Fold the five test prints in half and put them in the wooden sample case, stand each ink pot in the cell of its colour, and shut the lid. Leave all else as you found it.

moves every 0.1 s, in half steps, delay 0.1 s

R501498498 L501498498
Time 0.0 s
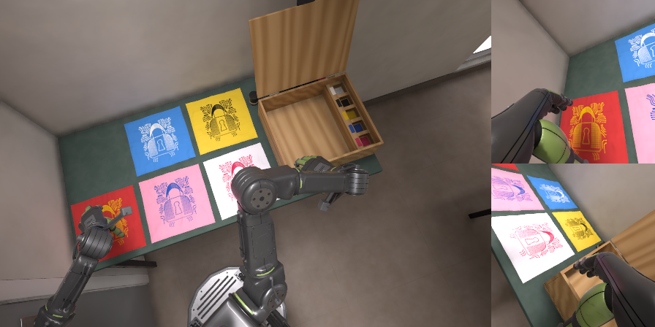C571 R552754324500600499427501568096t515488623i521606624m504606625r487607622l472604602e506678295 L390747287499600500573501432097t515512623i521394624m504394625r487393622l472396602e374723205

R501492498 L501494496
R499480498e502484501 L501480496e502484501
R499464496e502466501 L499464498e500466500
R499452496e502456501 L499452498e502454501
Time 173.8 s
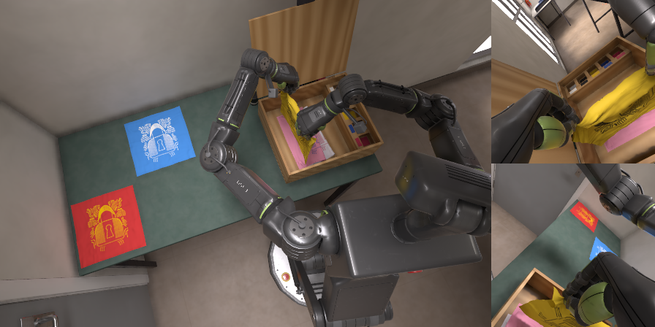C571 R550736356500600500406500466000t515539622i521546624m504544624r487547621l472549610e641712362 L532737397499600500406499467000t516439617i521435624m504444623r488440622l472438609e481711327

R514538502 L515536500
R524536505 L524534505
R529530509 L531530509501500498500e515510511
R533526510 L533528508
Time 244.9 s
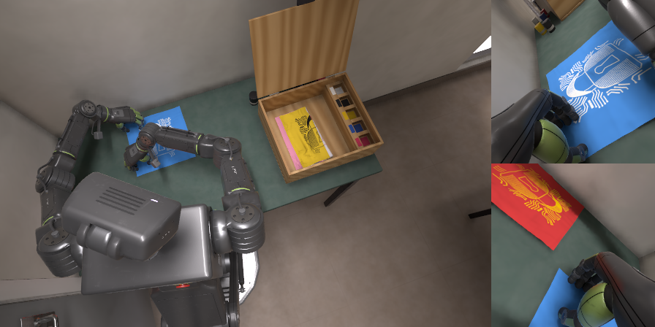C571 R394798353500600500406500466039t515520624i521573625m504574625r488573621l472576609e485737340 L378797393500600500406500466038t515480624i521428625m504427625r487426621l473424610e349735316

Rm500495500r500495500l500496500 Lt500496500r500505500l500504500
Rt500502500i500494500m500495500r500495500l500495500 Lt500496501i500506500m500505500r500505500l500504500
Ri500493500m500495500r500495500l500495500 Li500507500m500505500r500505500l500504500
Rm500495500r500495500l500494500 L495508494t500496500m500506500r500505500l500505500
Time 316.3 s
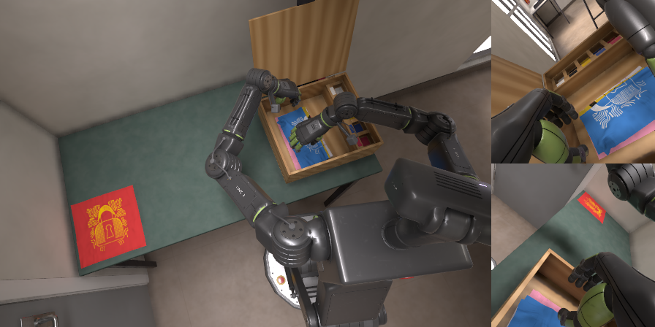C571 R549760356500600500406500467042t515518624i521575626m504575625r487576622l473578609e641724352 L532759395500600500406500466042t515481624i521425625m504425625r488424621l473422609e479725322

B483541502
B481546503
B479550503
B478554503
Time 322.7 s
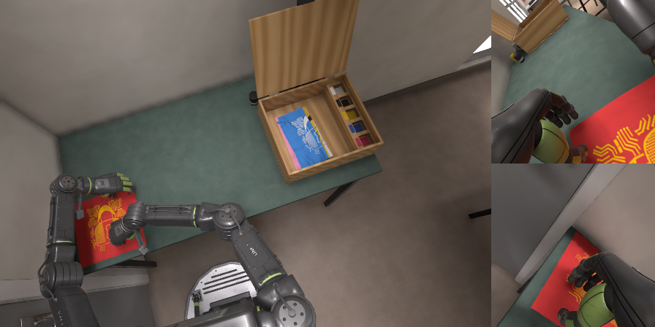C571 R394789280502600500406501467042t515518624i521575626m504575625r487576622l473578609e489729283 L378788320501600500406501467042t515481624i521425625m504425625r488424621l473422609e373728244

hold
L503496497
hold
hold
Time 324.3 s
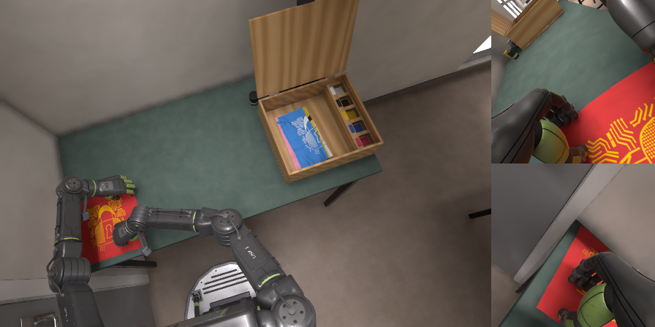C571 R394797280501600501405501467042t515518624i521575626m504575625r487576622l473578609e488732280 L378796320499600500405500467042t515481624i521425625m504425625r488424621l473422609e377729247

hold
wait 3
R505496497 L506494495
hold
hold
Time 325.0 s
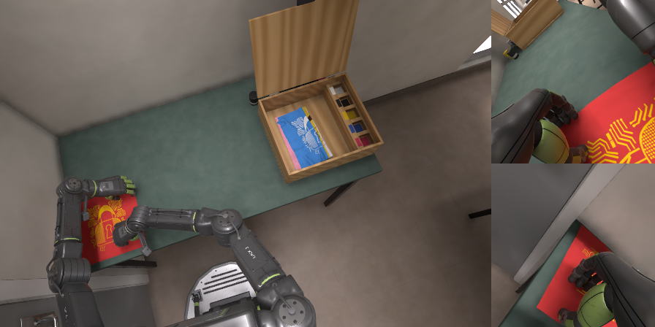C571 R394797280501600501406501467042t515518624i521575626m504575625r487576622l473578609e488733280 L378796320499600500405499467042t515481624i521425625m504425625r488424621l473422609e377730246

hold
R502498499 L503498497
R502500499 L503500497
R502502499 L503502497
R502502499 L503502497
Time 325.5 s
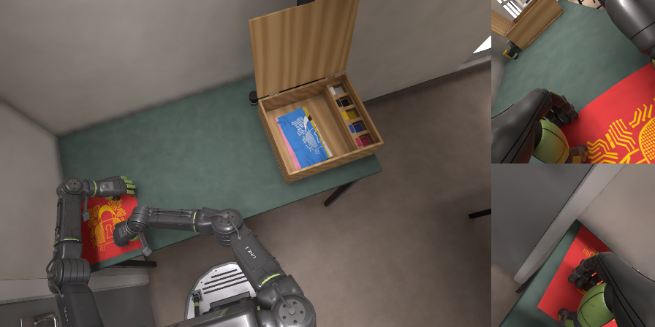C571 R394798280501600501405501467042t515518624i521575626m504575625r487576622l473578609e488733280 L378796320499600500405500467042t515481624i521425625m504425625r488424621l473422609e377730246

R502500499 L502500499
R502502499 L503502497m500499500
R502502499 L503502497
R502502499 Li500499500
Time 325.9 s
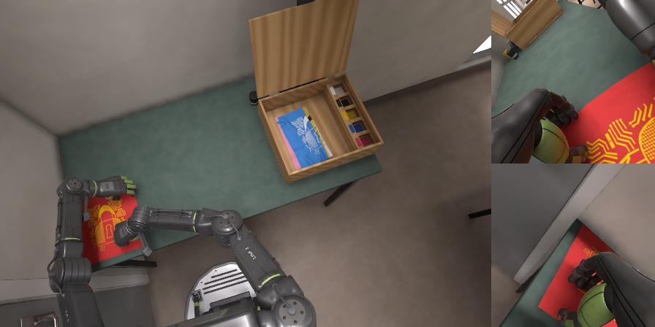C571 R394798280501600501406501467042t515518624i521575626m504575625r487576622l473578609e488733279 L378797320500600501405500467041t515481624i521425625m504425625r488424621l473422609e378730247

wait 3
Lm501498500
Ri500501500
Li499499501
Lm500499501
R502504499500500500500 Li499498501
L502502499500500500500m499501500
R504502499499500502500
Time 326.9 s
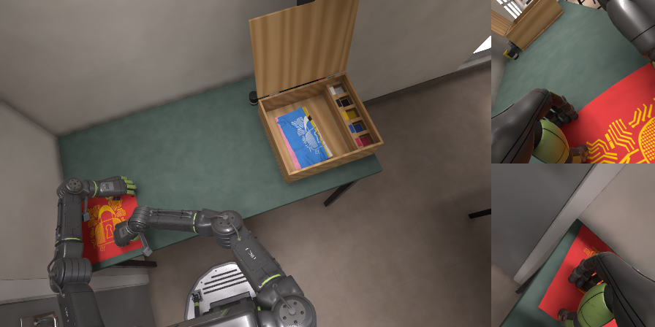C571 R394799280500600500406500467043t515518624i521575625m504575625r487576622l473578609e488733279 L378796320500600501405500467042t515482624i521426626m505424625r488424621l473422609e378730247

Rt500501501 L502502499
Li500497500
Rt500502501
hold
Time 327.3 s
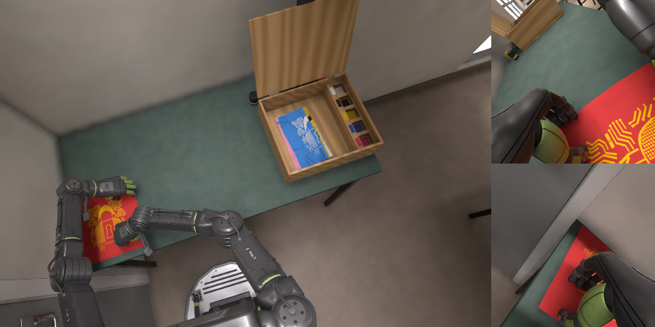C571 R394798280500600500406500467043t515518625i521576625m504575625r487576622l473578609e488734279 L378797320501600500405501468042t515482624i521425626m504424625r488424621l473422609e378729248

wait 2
R504504501500500500500 Li500497500
R504502501t500501499 L502502499500498500500
Rt500501499
R502500499 L503500497500500500500
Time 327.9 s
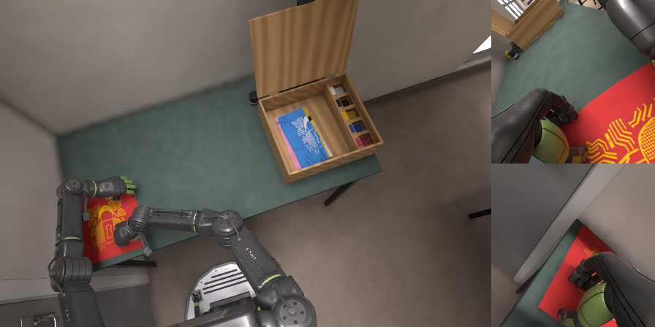C571 R394798280500600500406500467042t515519625i521576625m504575625r487576622l473578609e488733279 L378797320501600500406501467042t515481624i521424625m504424625r488424621l473422609e378729248

R502500499
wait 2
Lt499501501i499500500m501501501
Li500501500
hold
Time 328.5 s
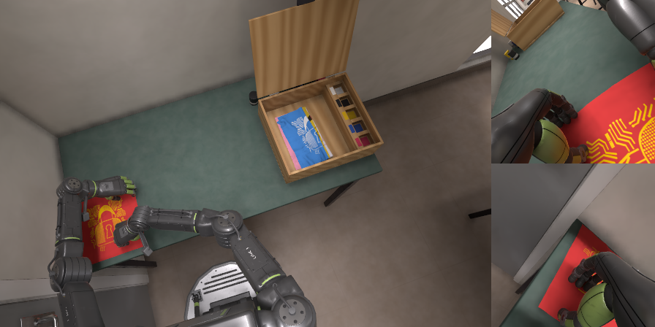C571 R394798280500600500406500467042t515518624i521576625m504575625r487576622l473578609e488733279 L378797320501600500406501467043t515482624i520423625m504425625r488424621l473422609e378730248

L503502497
Li500501500
Lm500499500
Lt499497499i501507501m499508501r499508501l499512500
Lt500488500m499507502r498507502l499511501
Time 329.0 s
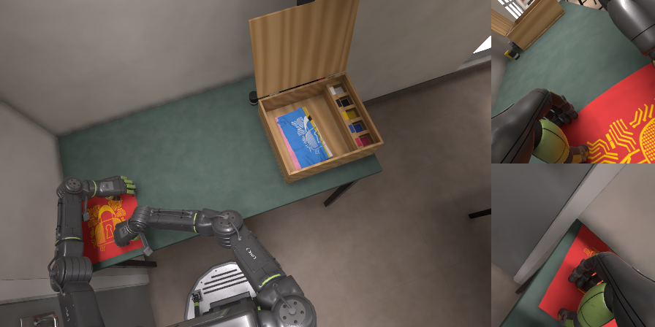C571 R394798280500600500406500467042t515518624i521576625m504575625r487576622l473578609e488733279 L378796320501600500406501467042t516482625i521426626m504426626r487426622l472424609e378729248

Lt500482500i501507501r499507502l499510500
Li500507500m499509500r500508500l500509500
Li500507500m500510499r501510499l501509499
Li500507500m500510499r501510498
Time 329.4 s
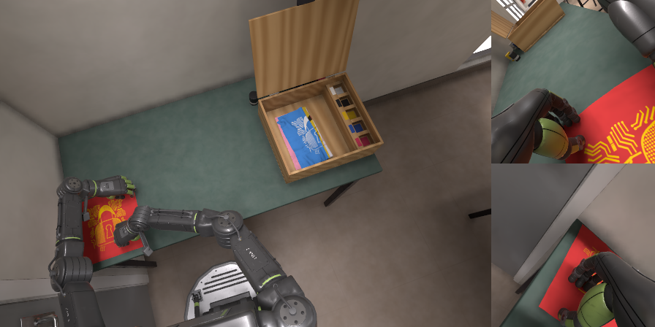C571 R394798280500600500406500467042t515519624i521576625m504575625r487576622l473578609e488734279 L379796320502600501405502468017t516465625i522435626m503431628r487437623l472438609e378729248

Li499508499m500511498r501507499
Li499507499m500511498
Lm500511497
Rt499500501
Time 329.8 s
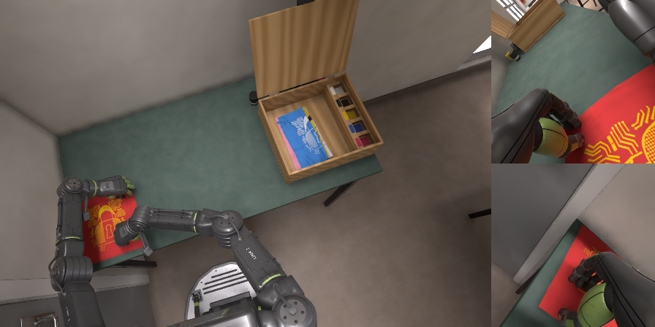C571 R394799280500600500405500467042t515519624i521576625m504575625r487576622l473578609e488733279 L379796320502600501405502468009t516464625i521443626m503438627r487443622l473441609e378729248

Li500501500
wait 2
Rt500501500
hold
Rt500501499 Lt500516500
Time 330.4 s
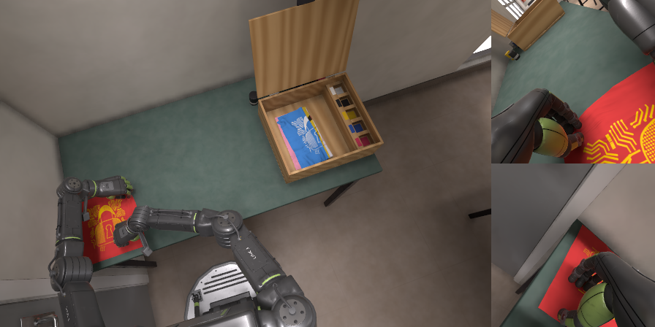C571 R394798280500600500406500467043t515518625i521576625m504575625r487576622l473578609e488733279 L378796320501600501406501467004t516463625i521443626m504444625r488444622l473441609e378729248

Lt499522501
Lt498529501
Lt498529499
Lt499525498
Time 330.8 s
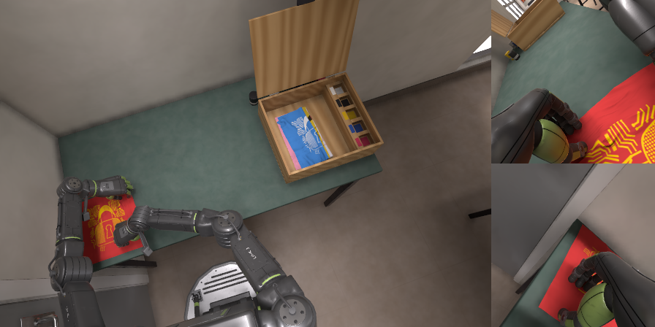C571 R394798280500600500406500467042t515518624i521576625m504575625r487576622l473578609e488733279 L379796320501600501406501467025t515484626i521444626m504444625r488444622l473441609e378729248

Ri500499500 Lt500520498
Lt498509498
Lt498501499
Lt498496500i500501499
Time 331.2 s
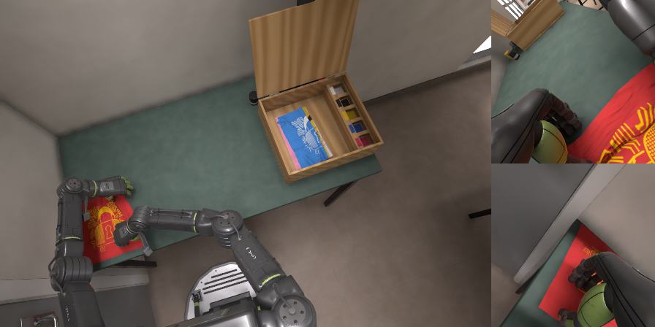C571 R394799280500600500406500467043t515518624i521575625m504575625r487576622l473578609e488733279 L378797320501600500406501467042t513501623i521444626m504445625r488444622l473441609e378729248

Lt499496501i500502499
Lt500497501i500503498
hold
Lt500498500
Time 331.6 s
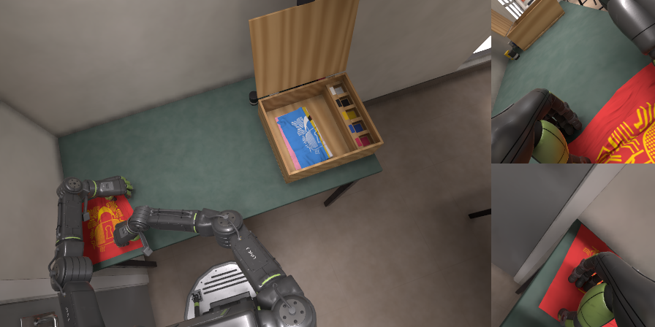C571 R394799280500600500406500467043t515518624i521575625m504575625r487576622l473578609e488733279 L378797320501600500406501467037t513497624i521446624m504445625r488444622l473441609e378729248

Lt500499500i500499501
Lt503481500m501500500
Li500498501m501499501
Rt500501501 Lm501499501
hold
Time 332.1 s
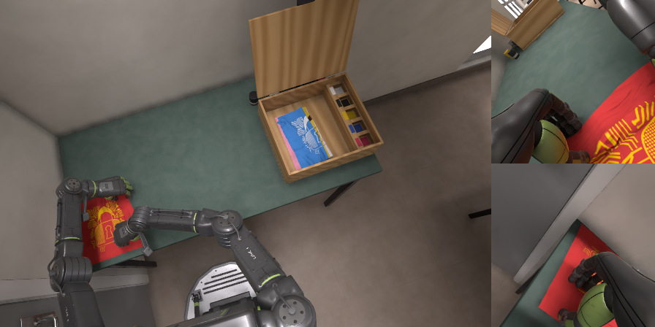C571 R394799280500600500406500467043t515518624i521575625m504575625r487576622l473578609e488733279 L378797320500600500406500467029t514488625i521445625m504444625r488444622l473441609e378729248

Lt501491500m500501500
Rt500502500 Lm499501499
Lm498502499
Lm499500499
hold
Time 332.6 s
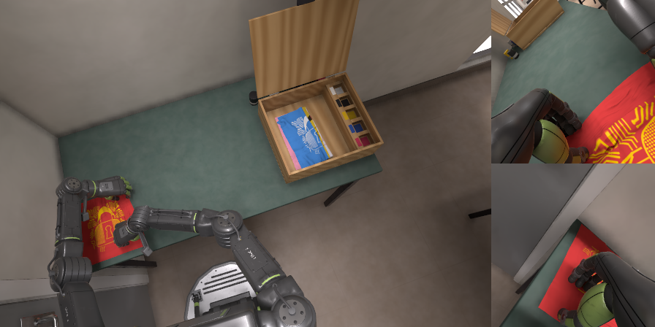C571 R394798280500600500406500467042t515518625i521575625m504575625r487576622l473578609e488733279 L378796320500600500406500467025t514484625i521444625m503445625r488444622l473441609e378729248

Lm501499500
Rt500501499
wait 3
Ri500501500 L507502496500500500500
hold
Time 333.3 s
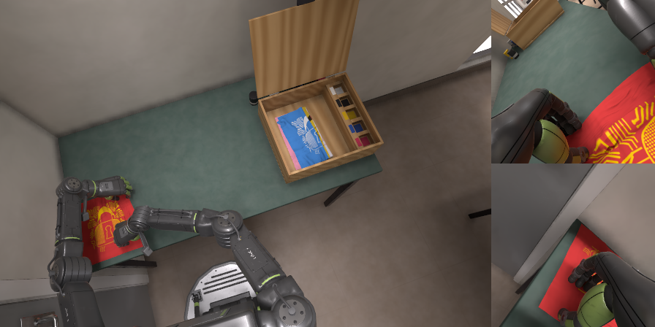C571 R394799280500600500406500467042t515518624i521575625m504575625r487576622l473578609e488734279 L378796320500600500406500467025t514484625i521444625m504444625r488444622l473441609e378729248

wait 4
R502500499
hold
hold
Rt500501500 Lt502481500
Rt500501501 Lt501483500
Lt502482500
Lt502481498
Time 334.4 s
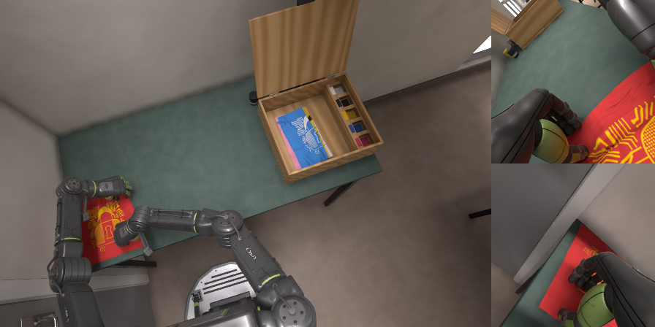C571 R394798280500600500406500467042t515518624i521575625m504575625r487576622l473578609e488733279 L377796320499600500406499467020t514479626i521444625m504444625r488444622l473441609e378729247

hold
hold
hold
Lt502489498
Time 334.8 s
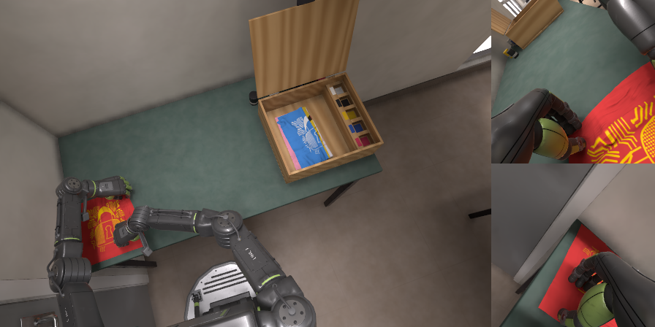C571 R394798280500600500406500467042t515518625i521576625m504575625r487576622l473578609e488733279 L377796320499600500406499467011t515470626i521444625m504444625r488444622l473441609e378729247

Lt502488497
Lt502483496
Rt500501499 Lt502482495
Lt501490497
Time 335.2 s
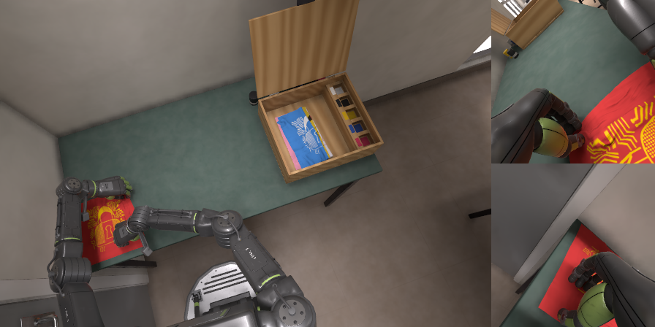C571 R394798280500600500406500467042t515518625i521576625m504575625r487576622l473578609e488733279 L378797320499600500406500467001t516460624i521445625m504444625r488444622l473441609e378730247

Lt500500499
Lt500504501
hold
Ri500499500 Lt500503501
hold
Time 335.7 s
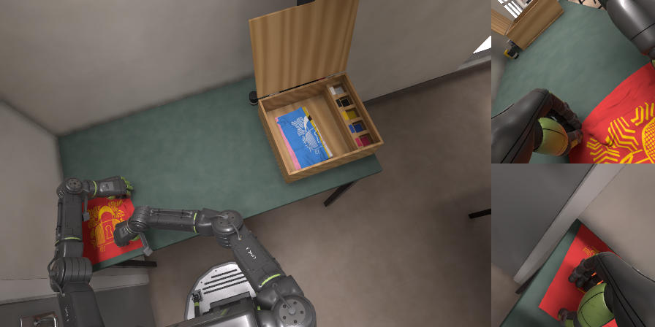C571 R394799280500600500406500467042t515518624i521576625m504575625r487576622l473578609e488733279 L378797320500600500406500467000t516459624i521445625m504444625r488444622l473441609e378730247

Rt501506500 L503502497
Rt501515501
hold
Rt501516500
Rt501522497
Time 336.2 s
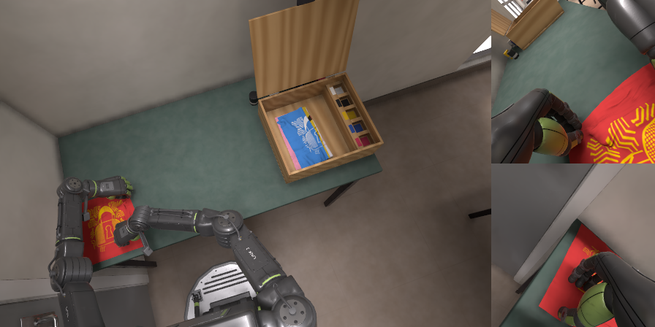C571 R394798280500600500405500467038t516523626i521575625m504575625r487576622l473578609e488733280 L378797320500600500406500467000t516459624i521445625m504444625r488444622l473441609e378729248

Rt501527494
Rt501528492
Rt502515495
R502500499t501496501
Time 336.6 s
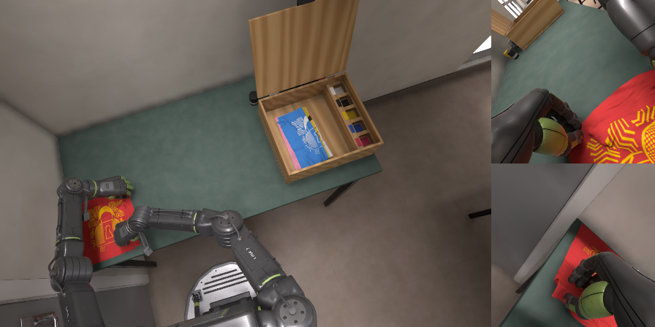C571 R394799280500600500406500467010t516550620i521573625m504575625r487576622l473578609e488734279 L378797320500600500406500467000t517459624i521445625m504444625r488444622l473441609e378729248

Rt501488504
Rt500488504
hold
Rt500496501
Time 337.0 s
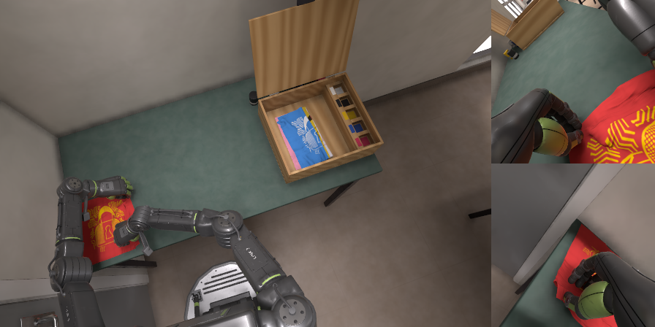C571 R394799280500600500406500467018t517541623i521573625m504575625r487576622l473578609e488734279 L378797320500600500406500467000t517459624i521445625m504444625r488444622l473441609e378729248

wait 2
R504502499499500502500
Rt500497501
R504504499t499496501
Rt499496502
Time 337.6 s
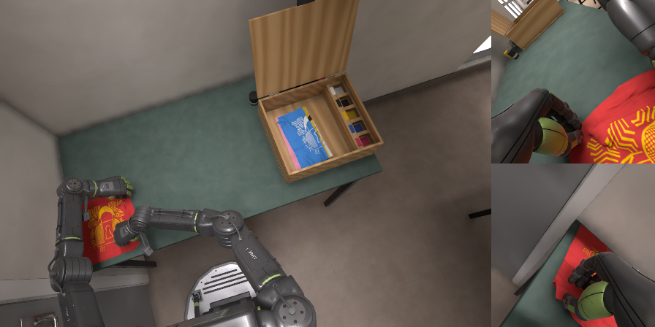C571 R394799280499600500405499467019t517541623i521574625m504575625r487576622l473578609e488734279 L378797320500600500406500467000t517459624i521445625m504444625r488444622l473441609e378729248

hold
Rt498496501
hold
Rt497496500
Rt497497499
Ri500493500m500493500r500494500l500492500
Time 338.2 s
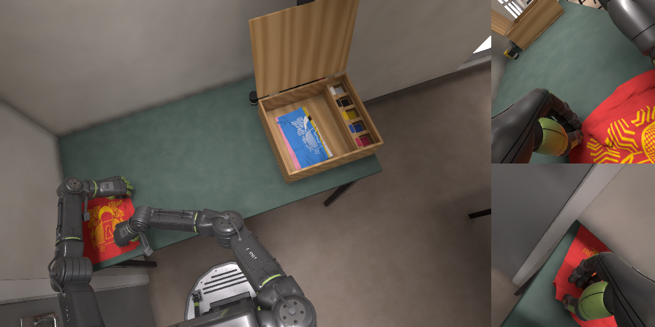C571 R394799280499600500405499467020t517540623i521575625m504575625r487576622l473578609e488734279 L378797320500600500406500467000t516459624i521445625m504444625r488444622l473441609e378729248

Rt499498501i501493501m499493502r498493502l499489501
Rt501499502m499493502r498493502
Rt502500502i501493501m500493502r499493501l499491500
Rt502500501i500493501m500492501r501490499l500490499
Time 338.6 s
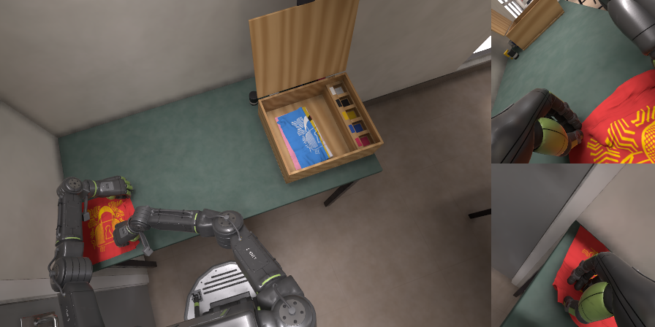C571 R393798279498600499406498467018t515537624i521571626m503570627r486569623l472568610e488734279 L378797320500600500406500467000t516459624i521445625m504444625r488444622l473441609e378729248

R508506502501500498500i500493500m500491500r502490499l501491499
Ri500492500m500490499r502490498
Ri499490499m501489498
Ri499492499m501488497r500497499
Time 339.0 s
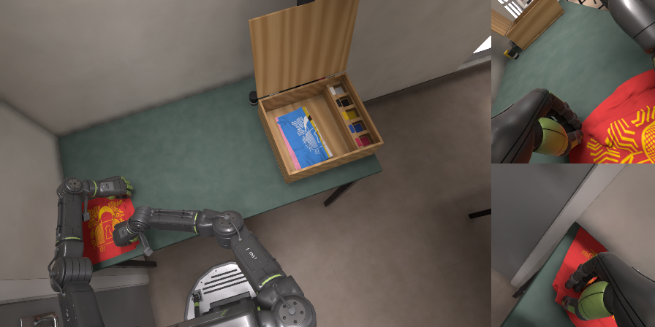C571 R393798279497600499406497467011t517537625i522561627m503566628r488557622l472558609e488734279 L378797320500600500406500467000t516459624i521445625m504444625r488444622l473441609e378729248

Rm501488496
Rm501488496
Ri500500499m500493498
Rm500499500
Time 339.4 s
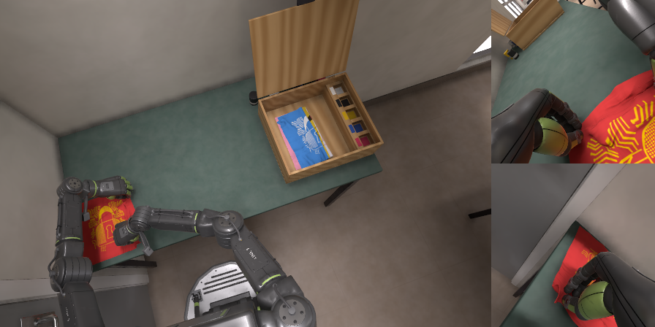C571 R393798280498600499406498467001t517539624i521555626m504554625r487555622l472557609e488734279 L378797320500600500406500467000t516459624i521445625m504444625r488444622l473441609e378729248

Rt498504500i500493499m500497501r500495500l500495500 Lt499498501i500503501m500504501r500506500l500504500
Ri500494500
Rt498504500i500493499m500496500r500495500l500495500 L503504497t499497500i500504500m500505500r500506500l500504500
Rt498506500i500493498m500496500r500495500l500495500 L501506496t499494500i500506499m500506500r500505499l500504500
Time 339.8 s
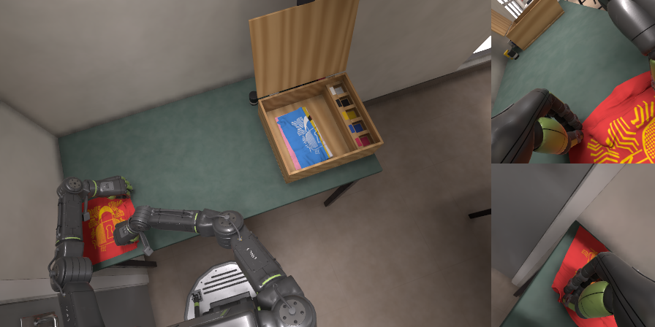C571 R393798280498600499405498467000t517541625i521553627m504551626r487552622l472554609e488734279 L379796320500600500406500467000t516459625i521447626m504446626r487448622l472444609e378729248

Rt500513495i499490496m500496498 Lt499495499i500503499m500502499l500506500
Rt502526488i498483493m500493496 Lt500484494i499509497m500505498
Rt504537479i497478489m501490494l501499500 L499506496t502468486i498519492m501511495
Rt504535480 L501504496t504460480i497522490m501512495
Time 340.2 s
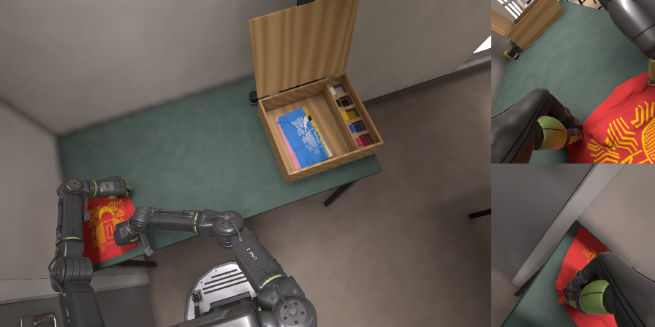C571 R394798280498600499406498467000t515543625i521550625m504547625r487547622l472549609e488734279 L378796320500600500406500467000t516458626i521449626m504449625r487452621l472450609e378729248

Rt506532482
Lt505463481
Lt505464481i496522489m501507496
hold
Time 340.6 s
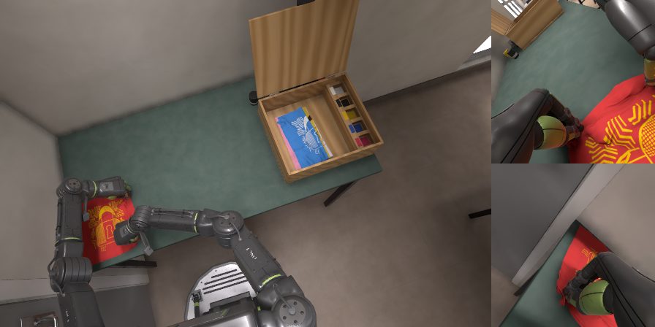C571 R394799280498600499406498467000t515546624i522551626m506547625r487547622l473549609e488734279 L378797320500600500406500467000t514454624i523450626m504455624r487452621l472451609e378729248

L505504497
hold
hold
hold
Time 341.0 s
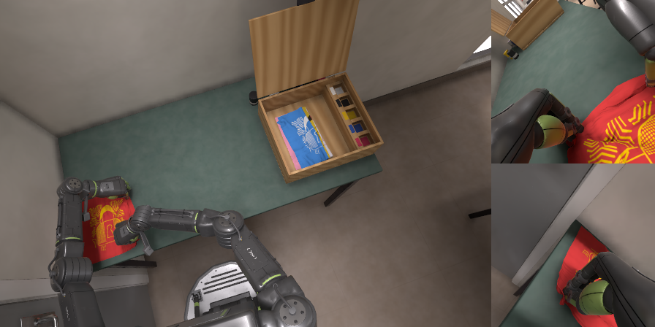C571 R394799280498600500405498467000t515546624i522551626m506547625r487547622l473549609e488734279 L378797320500600500406500467000t513446622i522451625m503456623r487452621l472451609e378730248

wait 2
R504498499 L502498499
R504492499 L501492496
R502486499501498498500 L501486496t506472484
R501482496 L503482497
R502482494502500499500 L503482497
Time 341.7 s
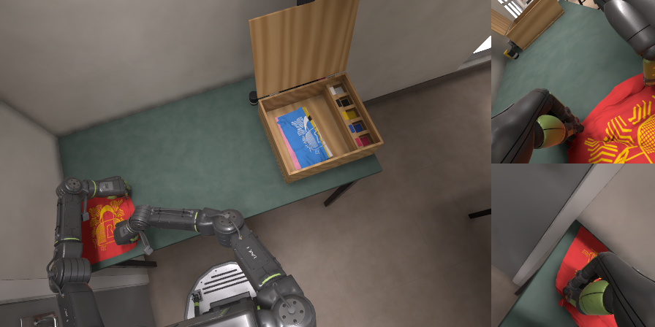C571 R394798280499600499406499467000t515546623i522551626m506547625r487547622l473549609e489733280 L378796320500600500406500467000t513446622i522451625m503456623r487452621l472451609e377730246

R503484497 L501482496
R502484499501500498500 L501482496
R502484499 L501484496499500502500
Rt501509497i498491497m498500499r500502500l500501500 L503490497
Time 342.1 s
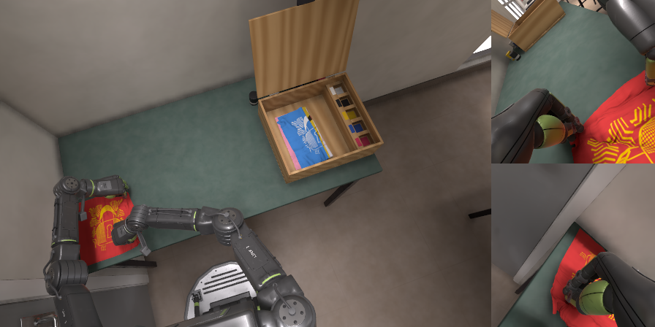C571 R394794280501600500406501467000t515546623i522551626m506547625r487547622l473549609e488731281 L378792319500600500406500467000t513445622i522450625m503456623r487452621l472451609e375729245

R502494499i498493497r500504500l500504500
Rt501508497m498501499
Rt501505498i499494498m499501500 Lt502511503i499499500m501493502r500497500l500496500
Rt501506498 Lt501512502i500499500
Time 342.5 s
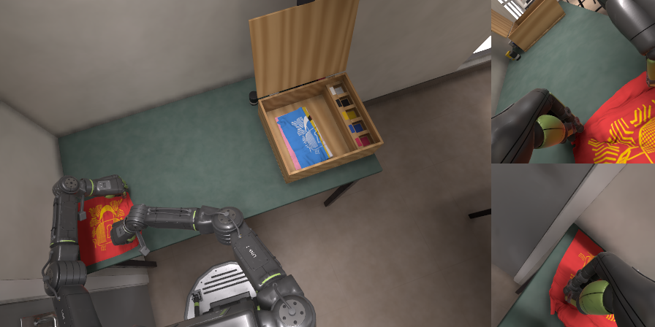C571 R394793280501600500406501467000t515546624i521553626m504548624r487550622l473552609e488731281 L378792319499600500406499467000t513445622i522450625m503456623r487452621l472451609e375729245

Rt500503498i500495498m500501500 Lt500511501
Rt500498500i500497499m500502501 Lt499509501m500496502
R502498499 Lt498506501i500502500m499496502
Rt500500499i500497499 Lt498505500m499496502
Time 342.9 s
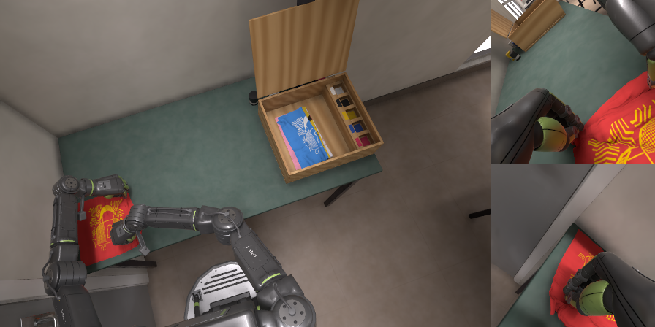C571 R394793280501600500406501467000t515545623i522553626m504549625r487551622l473553609e488731281 L378792319499600500406499467000t515449621i523448626m504454623r487450621l472447609e375729245

hold
Rt500502499 Lt498505500i500501500
Lt497505501i501500500m498495503r500499500
Rt500496501i500504501m499506501r500506501l499506501 L501496496t497512502i501494502m498490504r500494501l499494501
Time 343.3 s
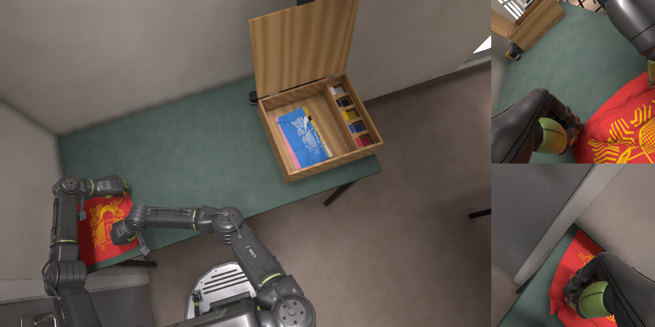C571 R393793280501600500406501467000t515544623i522552626m504550625r487551622l473553609e488731281 L378792319499600500406499467000t515450620i524449626m504455623r487450621l472447609e375729245

Rt500482501i500517501m499514501r500514501l498512501 L499496496t496526503i503482503m497477505r500485501l498487502
R501496498t500471501i500523500m499523500r500525500l500523500 L499496496t497534502i502470504m497470505r500475501l499478501
Rt500475500i499523499m500524500l500520500 L499496496t499529501i500475502m500479501r499482501l501479500
R501496498m501516500r501511499 Lt501516500i499483500m500489499r500491499
